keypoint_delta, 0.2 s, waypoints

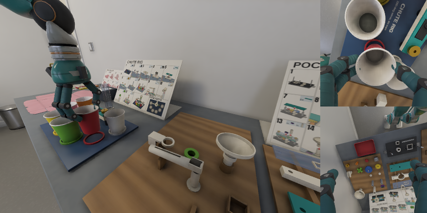R 358 -100 -207, 0 100 0, -70 0 72, 126, tips 0 -75 146, 12 74 147, -12 74 147. L -234 149 299, 1 100 0, 28 0 96, 57, tips 0 42 146, 12 -33 147, -12 -32 147. Base. Head 46 24. Camera 270, 0 41 91, 100 0 0

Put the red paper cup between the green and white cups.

R500500500500501500501500500i500500500m500500500 L498524500499500496501500504t500499500i500502500m500501500 B499500500 E498500
